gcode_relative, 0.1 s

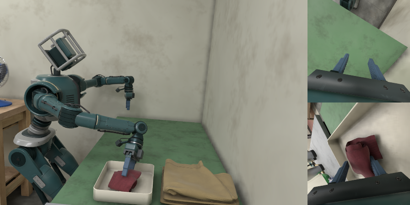R 519 -478 50, -15 -60 -79, 18 77 -62, 61. L 404 394 138, 0 0 -100, -24 97 0, 58. Base. Camera 621 -1413 551, -1 98 -20, 100 3 7

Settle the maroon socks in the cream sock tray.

T1 G91 G1 X0.3 Y2.5 Z-0.2 A1.8 B-0.7 C0.0 S68.2
